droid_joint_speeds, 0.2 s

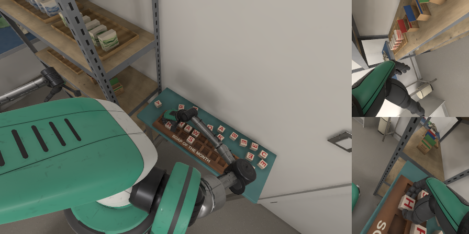R joints 54 44 -67 110 73 -56 -16, 411 -26 40, -3 3 -100, 30 96 2, 31, tips 15 22 124, 24 68 126, 7 69 125, -10 42 56, -22 42 51. L joints 72 116 -68 135 54 -89 23, 266 546 220, -43 57 -70, -90 -35 27, 96, tips 15 12 123, 21 -106 124, 4 -106 125, -13 -107 122, -28 -104 102. Torso joints 308. Base. Camera -17 -186 879, 50 14 -85, 35 -94 5

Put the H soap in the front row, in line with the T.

[-0.01, -0.01, 0.00, -0.01, -0.01, 0.01, -0.01, 0.66, -0.009, -0.066, 0.010, 0.005, 0.041, 0.010, 0.001, 0.031, 0.006, 0.000, 0.000, 0.000, 0.000, 0.000, 0.000, 0.00, 0.00, 0.00, 0.00, 0.00, 0.00, 0.00, 0.00, 0.000, 0.000, 0.000, 0.000, 0.000, 0.000, 0.000, 0.000, 0.000, 0.000, 0.000, 0.000, 0.000, 0.000, 0.000, 0.000, 0.000, 0.000, 0.00]
